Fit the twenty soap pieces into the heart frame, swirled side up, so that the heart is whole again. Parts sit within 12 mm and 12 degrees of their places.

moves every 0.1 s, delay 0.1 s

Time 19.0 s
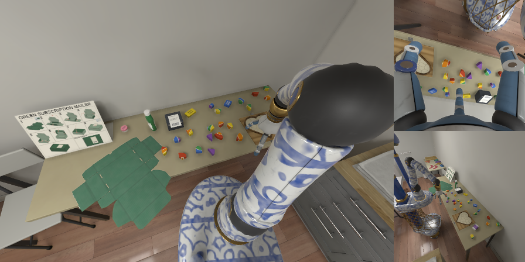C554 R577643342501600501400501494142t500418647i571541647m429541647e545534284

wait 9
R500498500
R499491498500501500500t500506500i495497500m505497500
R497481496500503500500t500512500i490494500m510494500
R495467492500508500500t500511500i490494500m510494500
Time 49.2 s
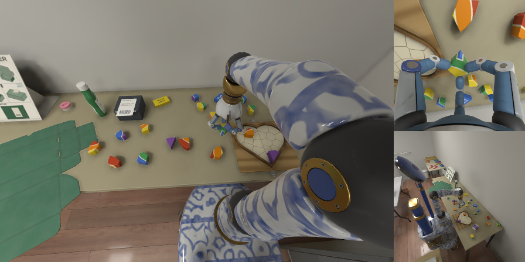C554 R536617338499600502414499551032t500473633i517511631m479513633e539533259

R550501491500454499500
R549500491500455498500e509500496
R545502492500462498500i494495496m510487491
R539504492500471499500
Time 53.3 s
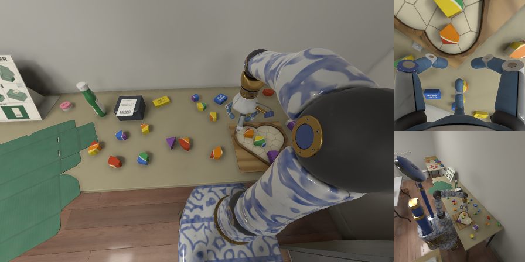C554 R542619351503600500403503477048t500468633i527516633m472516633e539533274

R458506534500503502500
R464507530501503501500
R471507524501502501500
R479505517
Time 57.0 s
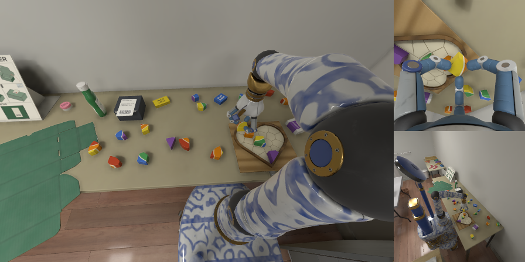C554 R553618340500600501487499599032t500475632i521512632m480512633e542532263

R516505485500519499500
R511507490500509500500
R505505495
hold
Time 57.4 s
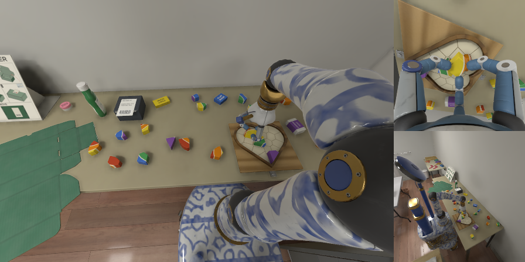C554 R559620334500600501512499599032t500475632i521512632m480512633e542533259

R500500500
hold
hold
R500502500499500500500
R499504499
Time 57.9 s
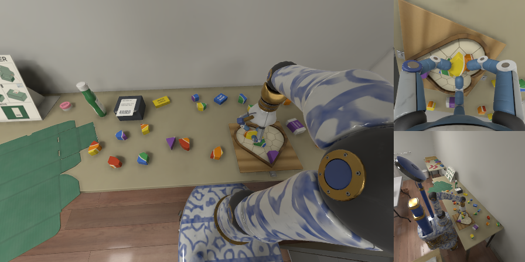C554 R559621334500600501512499599032t500475632i521512632m480512633e542533260

R499505499
R500505500
R500505501
R501505501
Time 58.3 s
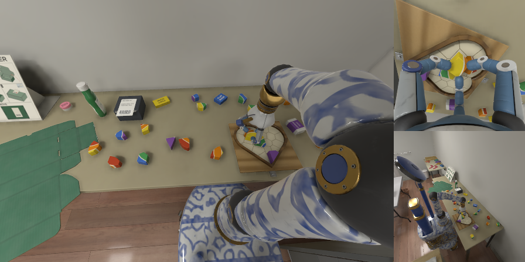C554 R559623334500600500512500599032t500475632i521512632m480512633e542533261

R502505501
R502505500
R501505500
R501505501
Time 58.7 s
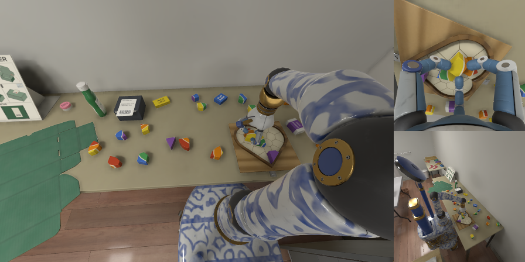C554 R559626334500600500512500599032t500475632i521512632m480512633e542532262

R501505501
R501504500t500504498i494496497m506496497
R500503500t500499500i499500500m501500500
Ri501501500m499501500
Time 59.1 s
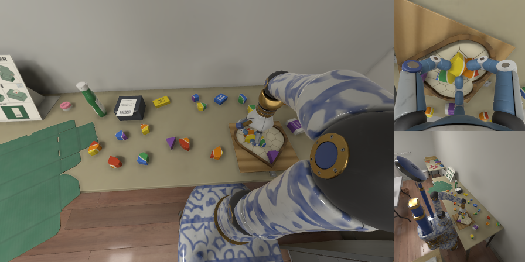C554 R560628335500600500512500599032t500475633i521511632m480511633e542532263

Rt500498500i502501500m498501500
Rt500497500i503502500m496502500
Ri503502500m496502500
hold
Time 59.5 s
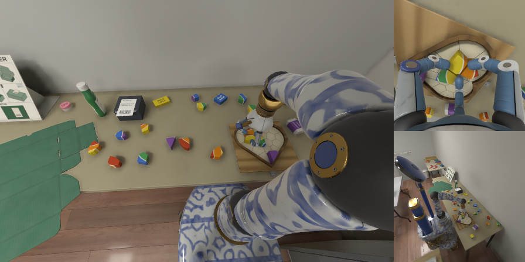C554 R560628335500600500512500599039t500472632i523513632m477513633e542532263

hold
hold
R501491502t500499500i501501500m499501500
R502483506500497500500
R505483520500487500500
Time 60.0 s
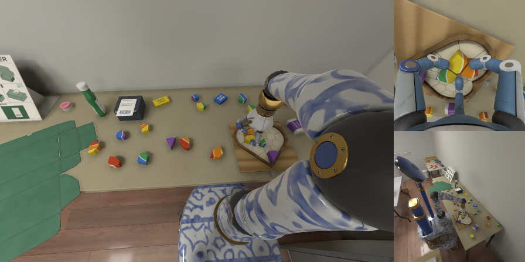C554 R560625335500600500511500599042t500471632i525514632m475514633e542532263

R509487536500476500500
R513493548500469500500
R515499554500465499500
R515503556501464499500
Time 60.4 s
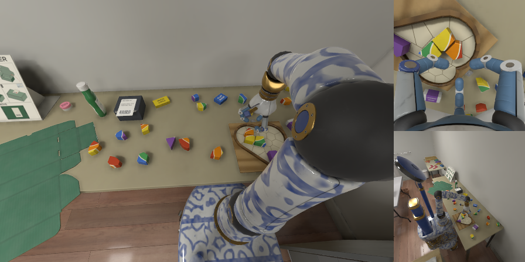C554 R564620352500600500473500596043t500471632i525515632m475515633e541534283

R514505553501466500500
R512505544501472500500
R510506536501478500500
R507504525502487500500
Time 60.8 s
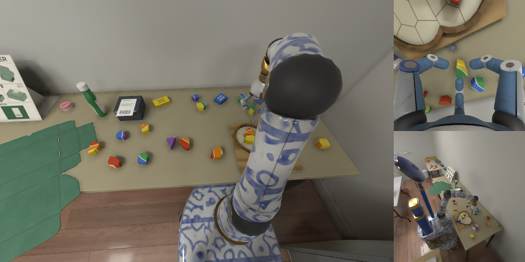C554 R571622375501600499429501571043t500471632i525515632m475515633e542541303

R504503516502495500500
R502501508501499500500
hold
hold
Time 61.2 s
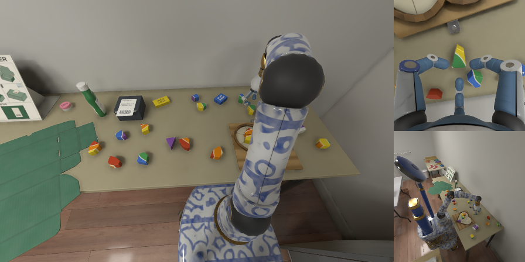C554 R572623380501600500426500567043t500471632i525515632m475515633e543543306

hold
R501508500
R501516501500501500500
R500517501
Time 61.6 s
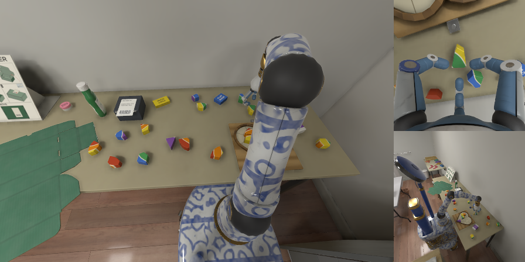C554 R572625380501600501426500568043t500471632i525515632m475515633e543543307

R500514500500501500500t500504500i498499500m503498500
R500508500t500506500i496497500m505497500
R500503500
Rt500504500i496497500m505497500
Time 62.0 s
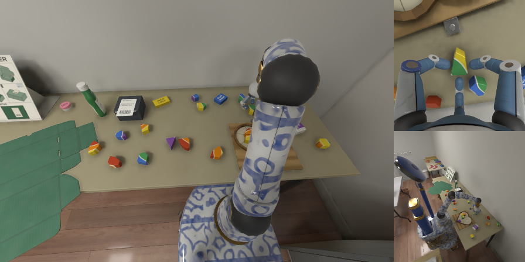C554 R572630380501600500427500569034t500476632i522513632m478513633e543544309

Ri496498500m505497500
Rt500502500i496498500m505497500
Rt500503500i496498500m505497499
Rt500500499i498499498m502499498
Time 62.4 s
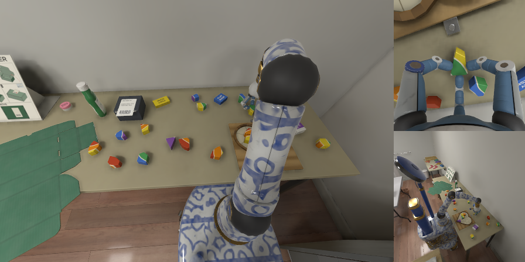C554 R572630380501600500427500569027t500478633i519511633m483510633e543544309

Rt500503497i493496495m506496495
Rt500507495i489494492m510494493
Rt500509495i489493492m511494493
R500498500
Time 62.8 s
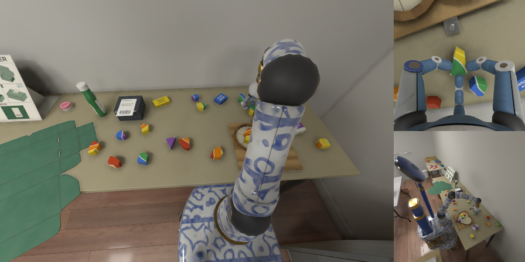C554 R572630380501600500427500569027t500477632i518511632m483509632e543544309

R500490500
R499480498500502500500i489492493
R497472489500512499500i490491493m509496495
R494468478500523500500
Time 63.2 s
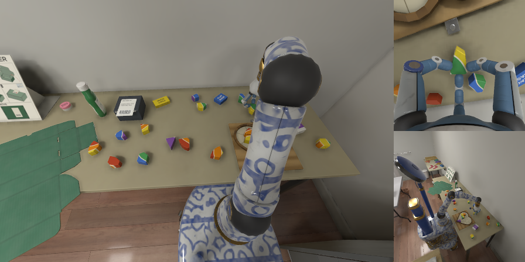C554 R572624379501600500430500571025t500477633i518512632m485508632e542542305

R492477466500534500500i490490492
R490490459500542500500
R489497456500546500500
R489499454499547500500
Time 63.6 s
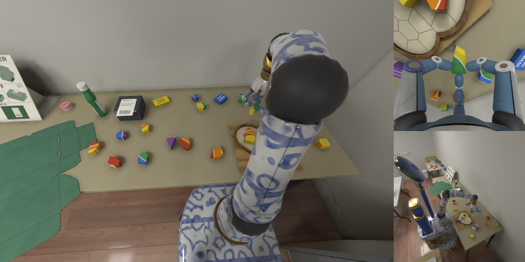C554 R568617364501600501478499597025t500477633i518512632m485508632e540535287

R489500454499546501500t500509494i490489492m508497495
R489500455500546501500
R489500455499546500500
R488501457499544500500i491488492
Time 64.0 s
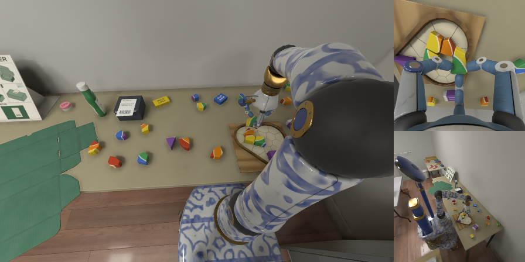C554 R563617344501600502546498589025t500477633i518512633m485508632e542532266

R490502462499538501500
R492503467499530501500
R494506476499519500500
R496507485499508500500m506497497
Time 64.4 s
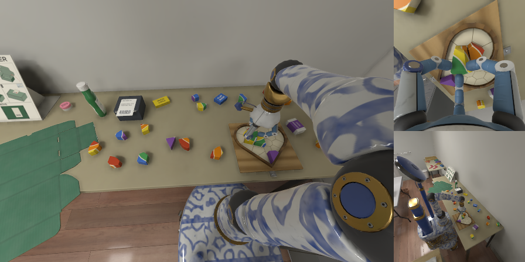C554 R559619328501600501584499554026t500476633i519511633m486508631e543534251

R498505493
R500501498500501500500
Ri490488491
hold
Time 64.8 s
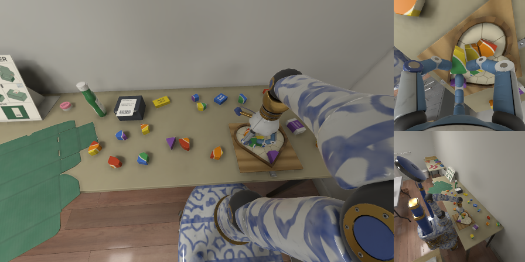C554 R558620325501600501587498550026t500476633i519511633m486508632e543534249

hold
R501502500501500502500
R502504499502500504500i490488491m505498497
R503504498502501504500
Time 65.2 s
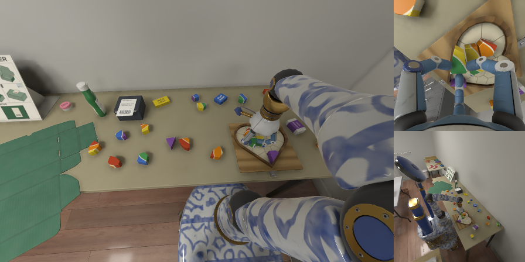C554 R558621325499600502587500550026t500476633i519511633m486508632e543534249

R502504499t500509495i492489493m502499499
R501505500501500501500t500507495i493491494m501500500
R500506500t500508495
R501505501
